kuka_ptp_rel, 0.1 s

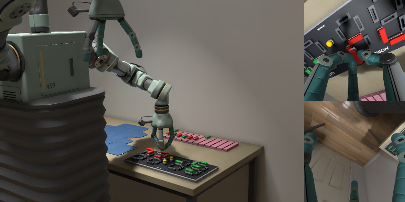R joints 119 23 -78 103 -106 133 129, 382 -65 507, 0 0 -100, 0 100 0, 142, tips 0 -82 147, 71 41 147, -71 41 147. L joints -38 64 15 134 90 -105 60, 216 421 72, 0 0 -100, -100 10 0, 5, tips 0 14 145, 5 -7 142, -5 -7 143. Torso joints 457. Base. Camera 1074 -830 590, -57 79 -21, 81 58 -3

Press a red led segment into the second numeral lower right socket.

R: PTP_REL {A1 -0.14, A2 0.01, A3 0.07, A4 0.21, A5 -0.03, A6 -0.09, A7 0.23}
L: PTP_REL {A1 3.02, A2 -0.65, A3 -3.64, A4 0.37, A5 -0.49, A6 -1.50, A7 2.11}
L: GRIP(42.4)
SET_torso({t1 1.1})
